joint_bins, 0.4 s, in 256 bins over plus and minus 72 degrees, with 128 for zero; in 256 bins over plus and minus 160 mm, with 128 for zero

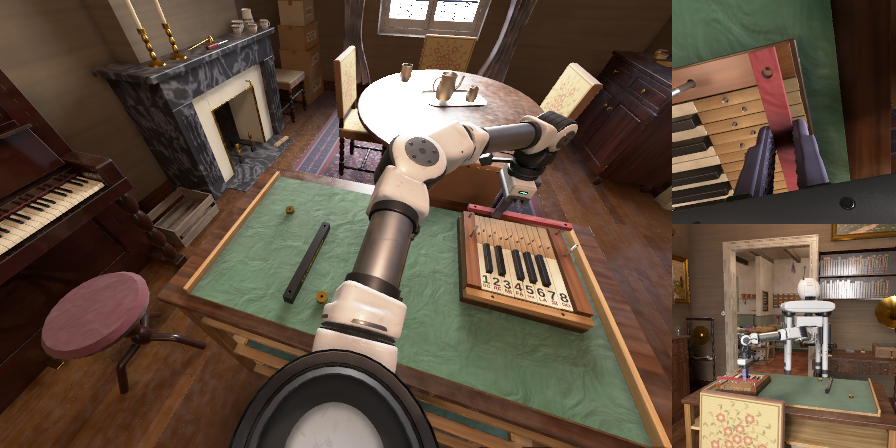R joints 15 105 105 59 70 86 -143, 721 -448 106, 0 1 -100, 95 -31 0, 17. Torso joints 622. Base. Head -1 47. Camera 249 -1 573, 68 -1 -74, -2 -100 0

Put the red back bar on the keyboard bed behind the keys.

129 126 128 126 127 129 129 0 128 128 128 128 128 128
